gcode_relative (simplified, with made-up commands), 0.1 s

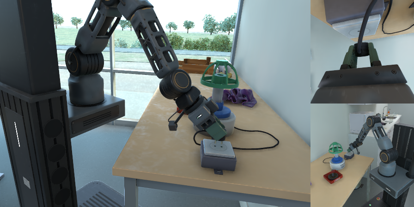R 101 -554 100, 33 -65 -69, 89 46 -1, 31. Base. Camera -480 -734 382, 77 55 -33, 59 -81 4

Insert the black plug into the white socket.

G91 G1 X-0.5 Y0.8 Z-3.5 A0.0 B0.0 C0.5 S0.0
